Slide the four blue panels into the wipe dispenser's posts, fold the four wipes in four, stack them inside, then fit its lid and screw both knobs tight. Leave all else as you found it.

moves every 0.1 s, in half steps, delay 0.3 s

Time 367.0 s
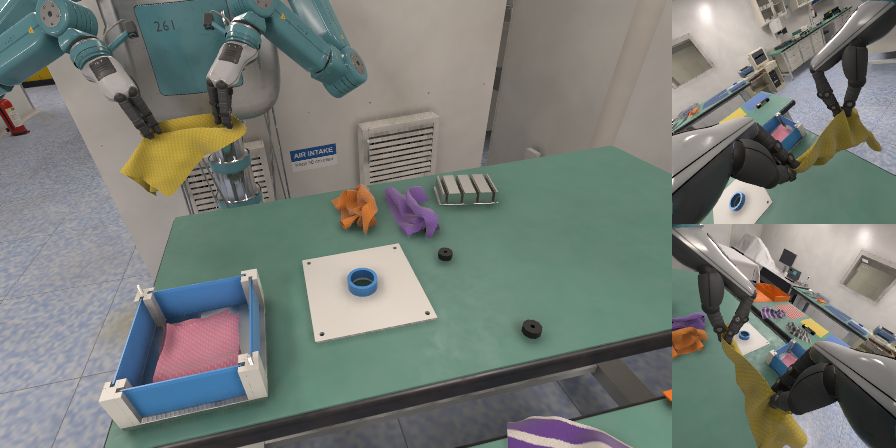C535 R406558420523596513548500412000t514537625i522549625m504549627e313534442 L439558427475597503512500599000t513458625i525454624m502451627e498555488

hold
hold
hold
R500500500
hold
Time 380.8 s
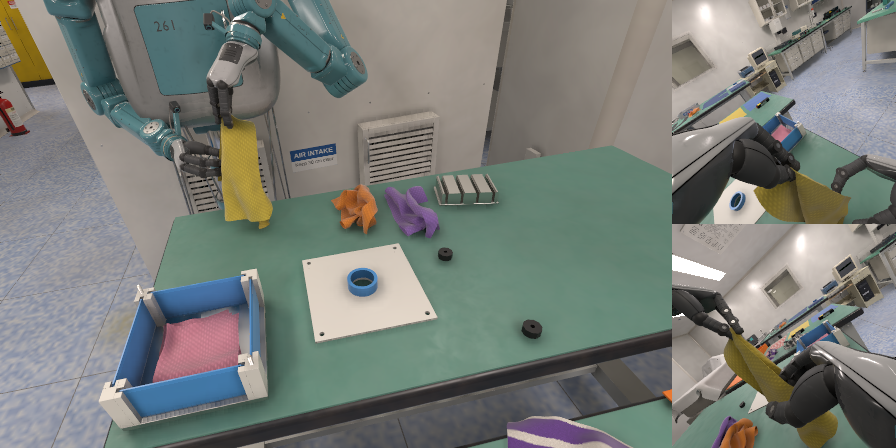C535 R429585440598518493493500400023t515528624i521566626m504567625e332563514 L439558427475597503512500599000t513458624i525454624m502451627e498555488

Rt500504500i500494500m500495500
R502500497t500504500i500494500m500495500
R499498497498502499500t500505500i500493500m500495500
R499500497t500505500i500493499m500494500
R501500498t500505500i500493498m500494500
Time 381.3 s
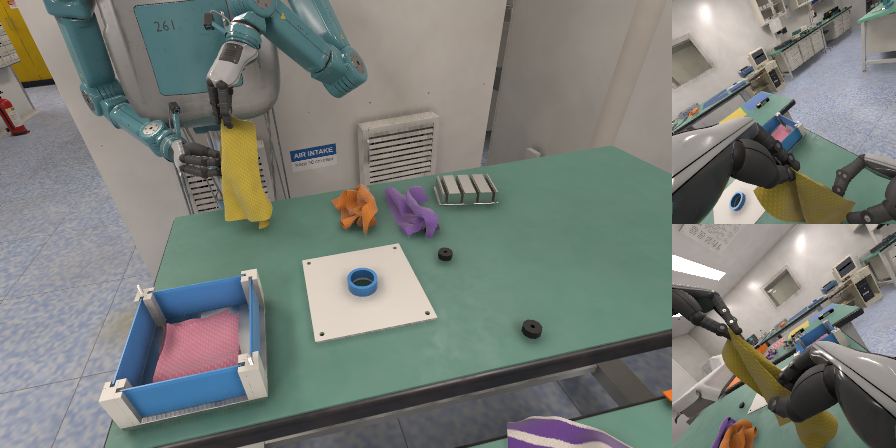C535 R429585439598518493493500400010t515534624i521557626m504560625e332563513 L439558427475597503512500599000t513458624i525454624m502451627e498555488

Rt500505500m500494500
R499500497t500507500m500494500
Rt500506499i500497499m500499499
Rt501512496i499492497m501497498
Rt502519493i498487495m501494496
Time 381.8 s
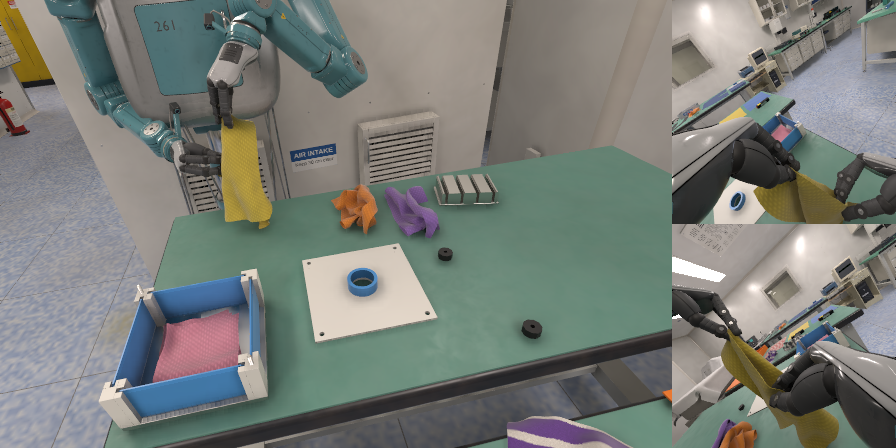C535 R429585438598517492492500400000t515538625i521551626m504551626e334563514 L439558427475597503512500599000t513458624i525454624m502451627e498555488

Rt502523491i498484493m501492496
hold
hold
hold
hold
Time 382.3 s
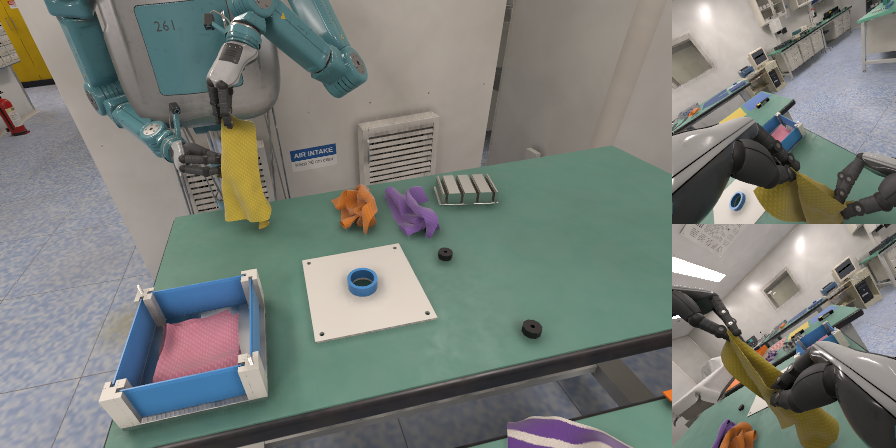C535 R429585438598517492492500400000t515540625i523550626m504550626e333563514 L439558427475597503512500599000t513458624i525454624m502451627e498555488

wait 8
R498500499500494500500
R498498496500490500500
R495498492500482500500
R493496488500476500500
R492496487501472503500i495488495
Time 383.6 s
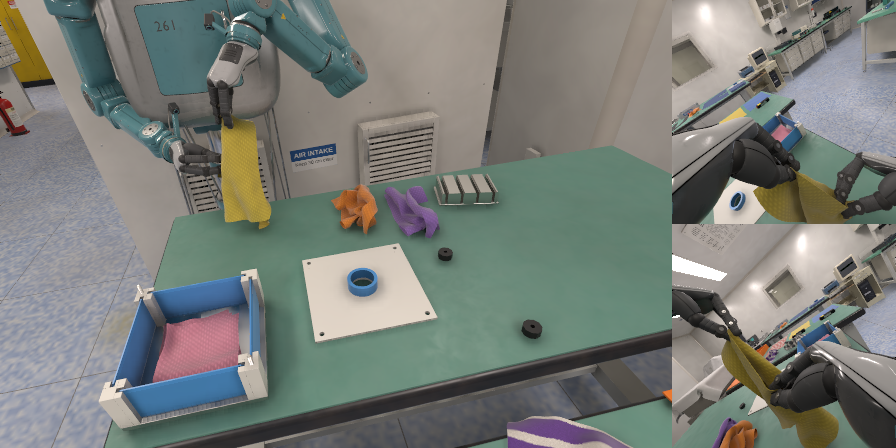C535 R429585438598517495495500400000t515540625i525549625m504550626e332563513 L439558427475597503512500599000t513458624i525454624m502451627e498555488

R492496487501470503500
R490496486501470503500e462480418
R492496487499470502500i497487494m500492496e475482429
R493496486499470502500
R493496486499470502500
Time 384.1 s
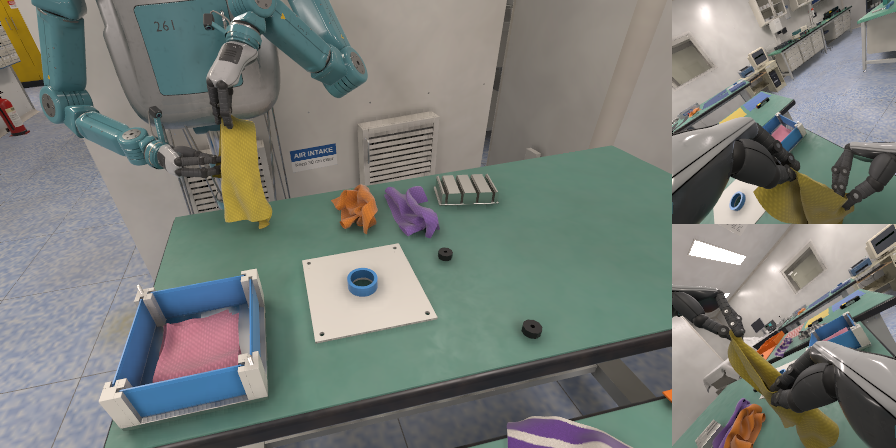C535 R427584436597518517518500402000t514540625i522549625m504550626e319561491 L439558427475597503512500599000t513458624i525454624m502451627e498555488

R493494486498472503500
R492492487498474506500i494491496
R489488488494480513500
R485482486491486518500i495490495
R484478485486490522500i497488495
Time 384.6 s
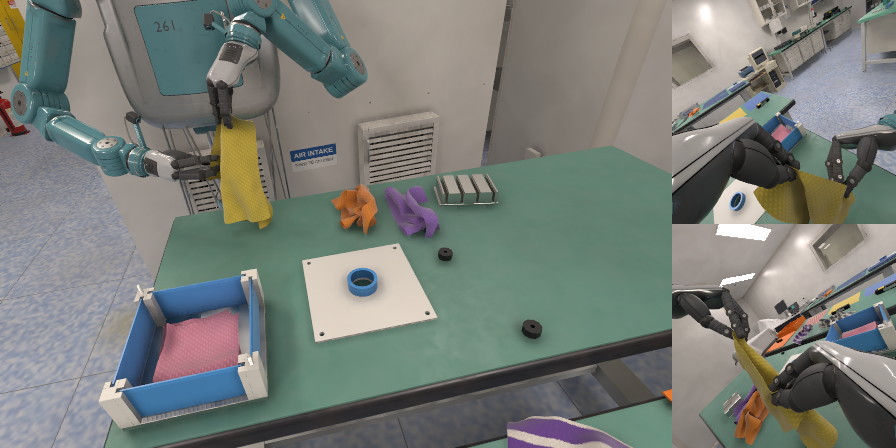C535 R425583433589521542543500410000t513541625i526546624m503551626e315557475 L439558427475597503512500599000t513458624i525454624m502451627e498556488

R485476486485494524500
R487478487487496520500e475416417
R488484490489496517500i494491496e486420429
R489486491491496513500e495424437
R492480495490494515500e495456468
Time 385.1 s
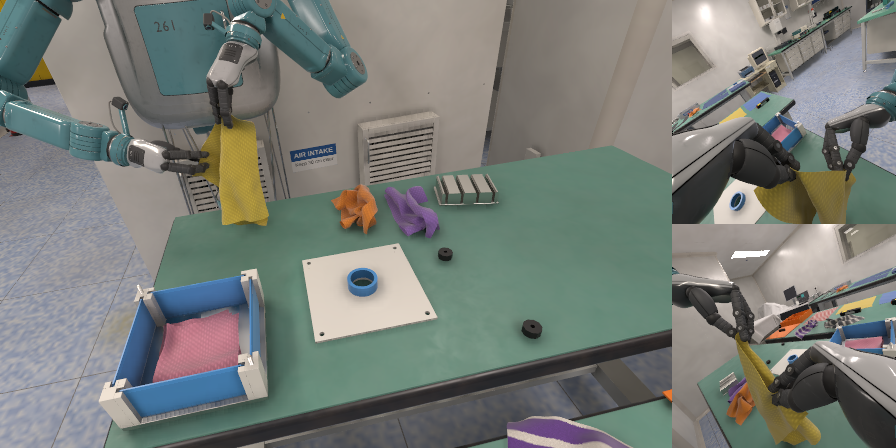C535 R421579430578541547552499414000t513542625i525545624m503551626e307543457 L439558427475597503512500599000t513458624i525454624m502451627e498555488

R487478491489494521500i498488495e487498508
R484478487486496525500e487512520
R483476486484496525500
R486476489484498525500
R490474489485500526500
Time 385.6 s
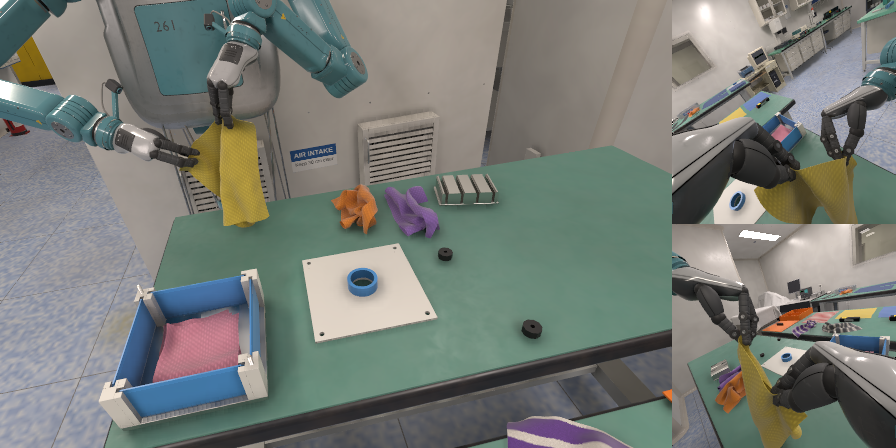C535 R417575427568557545555500417000t512542625i522547625m503551626e304530446 L439558427475597503512500599000t513458624i525454624m502451627e498555488

R493472493485502526500
R493472496484504525500
R493472496485504524500
R493472493485504524500
R493474493484506525500
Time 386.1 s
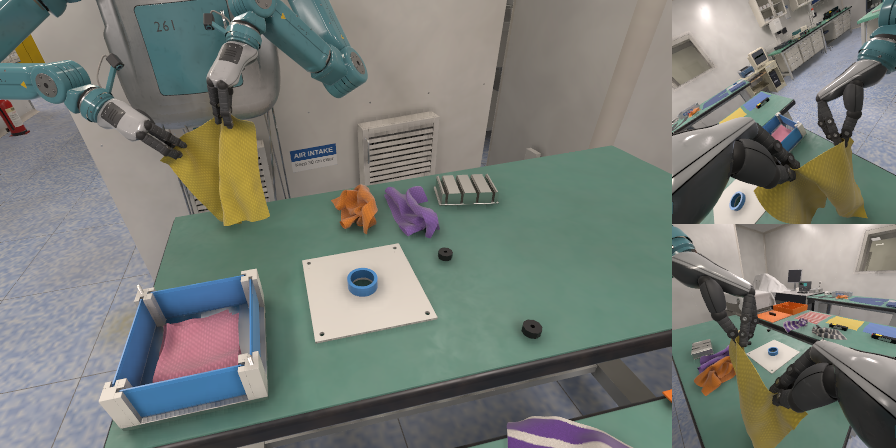C535 R413569424552577536555501417000t512542625i523547625m503551626e303528446 L439558427475597503512500599000t513458624i525454624m502451627e498555488

R493474496484506525500
R495472497485504524500
R495474497486504525500
R495480497489504521500
R497486498490502515500
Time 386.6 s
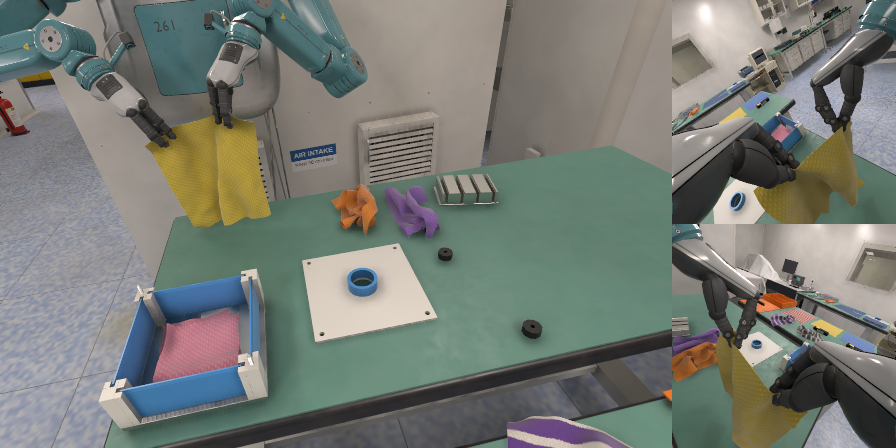C535 R411562422535591521551500414000t512542625i523547625m503551626e307526441 L439558427475597503512500599000t513458624i525454624m502451627e498555488

R498492499495502508500
hold
hold
hold
hold
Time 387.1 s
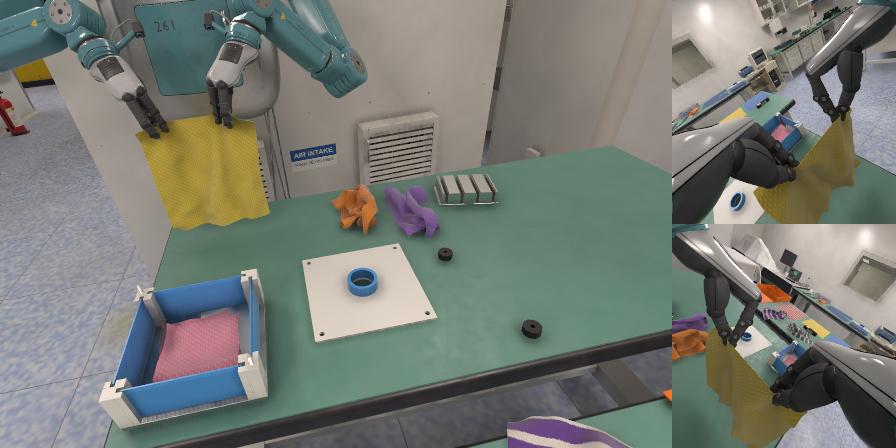C535 R409558421523596513548500412000t512542625i523547625m503551626e313524435 L439558427475597503512500599000t513458624i525454624m502451627e498555488

hold
hold
hold
hold
hold
hold
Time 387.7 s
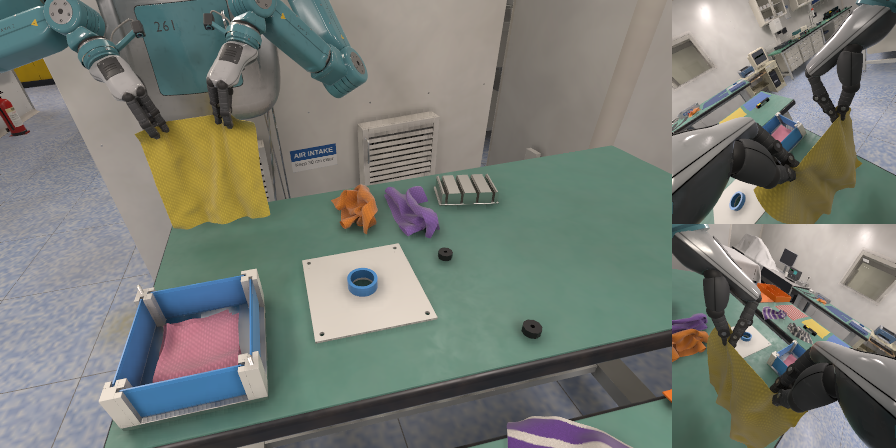C535 R409558421523596513548500412000t512542625i523547625m503551626e313524435 L439558427475597503512500599000t513458624i525454624m502451627e498555488

hold
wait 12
R497500501 L497502501
R493502503 L493504503
R487504506 L487506506
R483506508 L483508508
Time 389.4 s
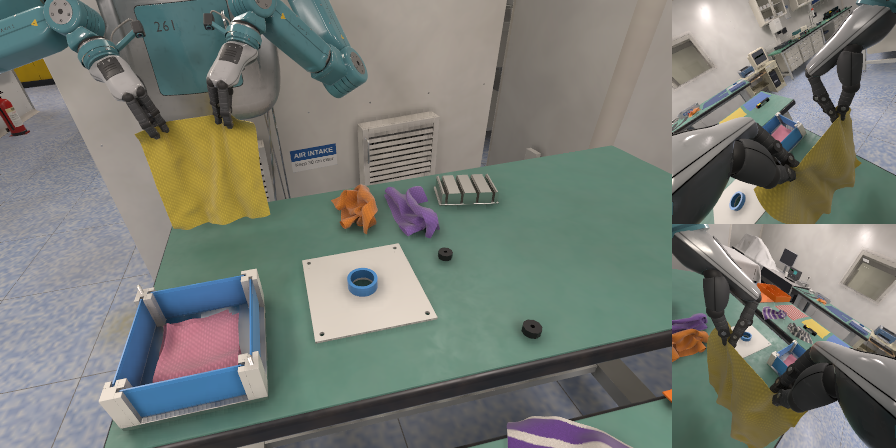C535 R409558421523596513548500412000t512542625i523547625m503551626e313524435 L439558427475597503512500599000t513458624i525454624m502451627e498555488

R479506510 L479510510
R476506511 L476512511
R475508513 L472514513
R474508511 L472514513
R474508511e473488516 L474512511
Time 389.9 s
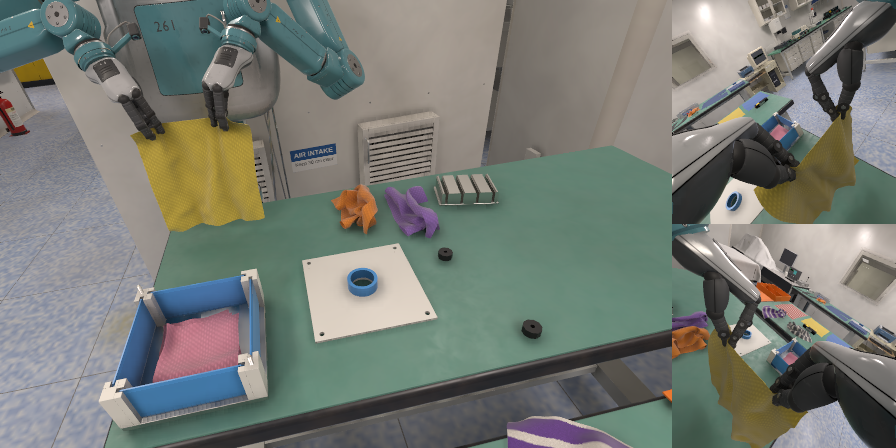C535 R406559423523596513548500412000t512542625i523547625m503551626e309523438 L435560428475597503512500599000t513458624i525454624m502451627e496557489

R475508513 L475512510
R477506509499500502500 L477512509
R482506510 L479510510
R486504507 L486506507
R491504503 L492506505
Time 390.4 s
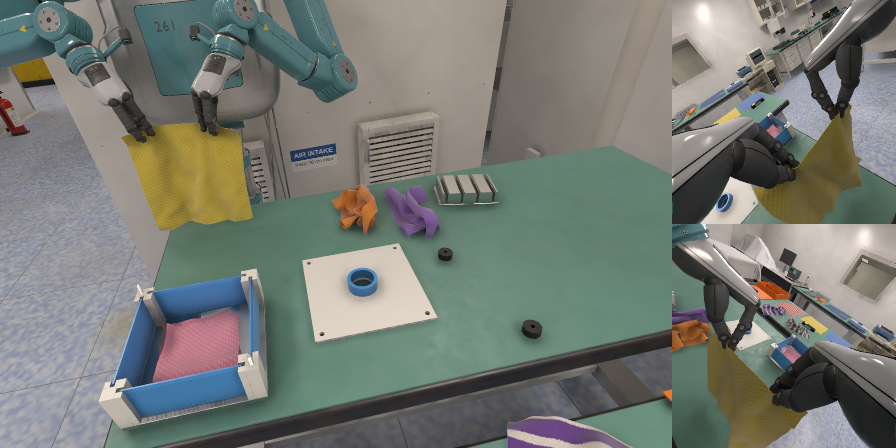C535 R399561426523596513548500412000t512542625i523547625m503551626e302522442 L428563431475597503512500599000t513458624i525454624m502451627e492559490

hold
hold
L500500500
hold
hold
